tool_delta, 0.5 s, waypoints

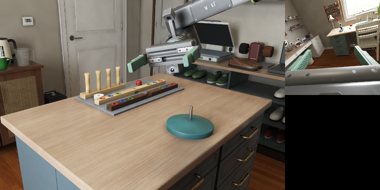R 35 109 504, -39 7 -92, -89 22 40, 110. Base. Camera 397, 1 33 94, 100 -3 0

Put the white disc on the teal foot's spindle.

R500503495500500500500 B541412501
